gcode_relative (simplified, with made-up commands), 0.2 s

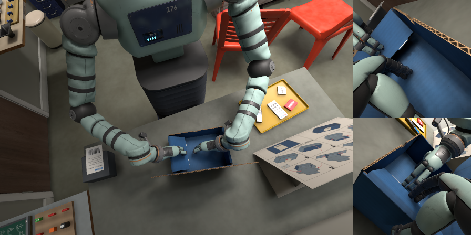R 411 -90 66, 0 1 -100, 12 99 1, 51, tips 13 9 105, 17 71 105, 4 74 106. L 419 50 13, 1 -3 -100, 11 99 -3, 81, tips 13 10 102, 18 -88 105, 3 -90 105. Base. Camera 555 -34 803, -38 -1 -93, 25 96 -11

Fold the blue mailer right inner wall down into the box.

T1 G91 G1 X0.5 Y3.0 Z-11.9 A-0.2 B0.0 C0.3 S43.6
T1 M100 (thumb) 0.0 3.2 0.0
T1 M100 (index) -0.1 0.0 -0.1
T1 M100 (middle) -0.1 -3.2 0.0
T2 G91 G1 X0.0 Y0.0 Z0.0 A0.0 B0.0 C0.0 S71.3
